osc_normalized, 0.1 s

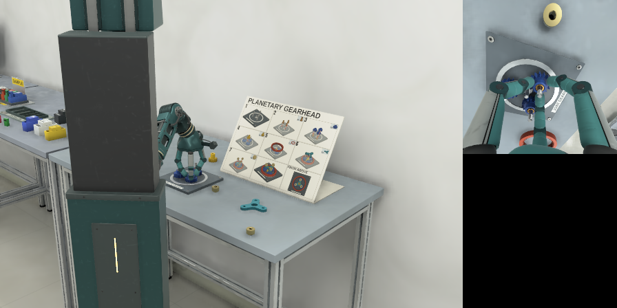R 376 -131 42, 0 0 -100, -61 79 0, 27, tips 0 -20 153, 20 11 152, -19 11 153. Base. Camera -1356 -342 745, 94 4 -34, 4 -100 1

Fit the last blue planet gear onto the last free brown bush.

[0.000, 0.000, 0.006, 0.000, 0.000, 0.000, 0.23, 0.000, -0.055, 0.006, 0.048, 0.025, 0.007, -0.051, 0.032, 0.006, 0.000, 0.000, 0.000]
